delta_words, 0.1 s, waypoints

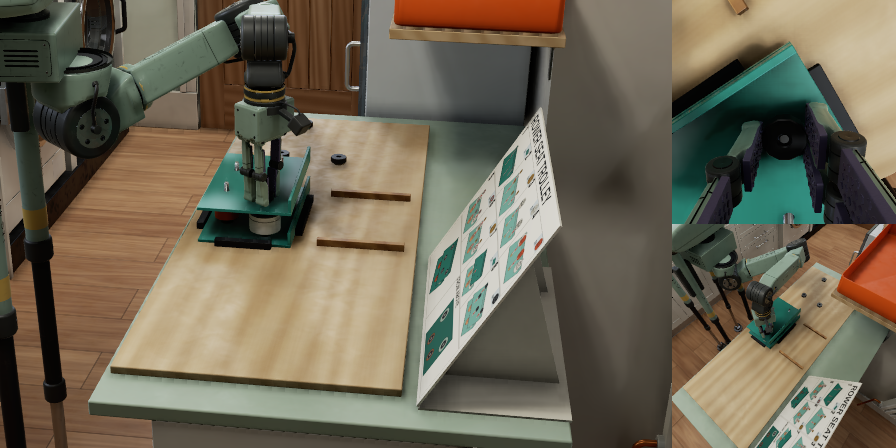R -97 699 1639, 0 100 0, -63 0 -78, 27. Base. Camera 796, 1 42 91, 100 -2 0

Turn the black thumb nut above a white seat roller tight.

R left 1 up 1 cw 52 close 6 B500500500
